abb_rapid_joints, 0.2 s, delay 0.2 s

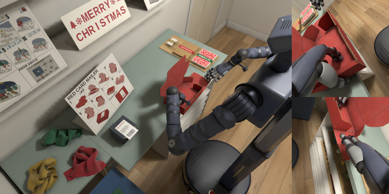R joints -2 66 -29 129 58 -50 -12, 340 -222 910, -2 -5 -100, 55 83 -5, 30, tips 55 103 75, 27 143 97, 5 154 102, -18 145 97, -39 122 85. L joints 22 42 -43 111 64 -72 -39, 400 143 881, -1 12 -99, -13 98 12, 50, tips 15 -14 124, 23 -80 125, 6 -79 125, -10 -40 66, -21 -39 60. Torso joints 798. Base. Camera -45 852 2033, 44 -42 -79, -69 -73 0
T_ROB_R: MoveAbsJ [-1.8,66.5,-29.4,129.4,58.3,-49.8,-11.8], vmax, fine, tool0;
T_ROB_R: g_MoveTo 29.8;
T_ROB_R: Set_thumb [55.3,103.5,75.5];
T_ROB_R: Set_index [26.9,143.0,97.0];
T_ROB_R: Set_middle [4.5,153.6,101.7];
T_ROB_R: Set_ring [-17.7,144.5,97.4];
T_ROB_R: Set_little [-39.5,122.5,85.2];
T_ROB_L: MoveAbsJ [21.9,42.0,-42.9,110.7,63.8,-72.0,-39.1], vmax, fine, tool0;
T_ROB_L: g_MoveTo 50.5;
T_ROB_L: Set_thumb [14.7,-14.2,124.4];
T_ROB_L: Set_index [23.4,-80.1,125.4];
T_ROB_L: Set_middle [6.4,-79.3,125.5];
T_ROB_L: Set_ring [-9.7,-40.0,65.9];
T_ROB_L: Set_little [-21.4,-39.0,59.6];
Set_torso [798.1];
Set_base [0.0,0.0,0.0];

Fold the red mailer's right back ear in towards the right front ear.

T_ROB_R: MoveAbsJ [27.1,48.6,-40.5,112.8,63.3,-79.4,-24.8], vmax, fine, tool0;
T_ROB_R: g_MoveTo 30.1;
T_ROB_R: Set_thumb [55.4,103.7,74.0];
T_ROB_R: Set_index [27.1,142.9,97.6];
T_ROB_R: Set_middle [4.5,153.6,101.8];
T_ROB_R: Set_ring [-17.6,144.6,97.3];
T_ROB_R: Set_little [-39.6,123.0,84.8];
T_ROB_L: MoveAbsJ [22.0,41.2,-44.2,109.5,61.7,-72.4,-38.8], vmax, fine, tool0;
T_ROB_L: g_MoveTo 48.8;
T_ROB_L: Set_thumb [14.1,-20.2,123.8];
T_ROB_L: Set_index [23.8,-89.1,126.0];
T_ROB_L: Set_middle [6.5,-79.6,125.5];
T_ROB_L: Set_ring [-9.8,-40.0,65.6];
T_ROB_L: Set_little [-21.2,-39.0,59.6];
